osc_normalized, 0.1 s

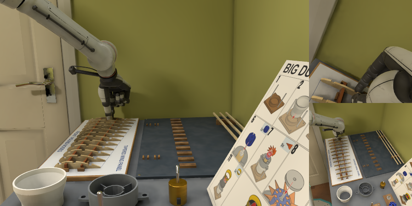R 523 460 27, -2 9 -100, 27 96 9, 0, tips 21 55 177, 23 81 178, 10 64 89, -14 61 80, -31 59 72. Base. Camera 535 -631 288, 15 97 -19, 99 -16 -3

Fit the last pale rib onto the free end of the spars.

[0.000, 0.000, 0.000, 0.000, 0.000, 0.000, 0.83, 0.000, -0.009, 0.000, 0.000, 0.000, 0.000, 0.000, 0.006, 0.000, 0.000, -0.013, 0.044, -0.006, 0.000, 0.006, 0.000, 0.000, 0.000]
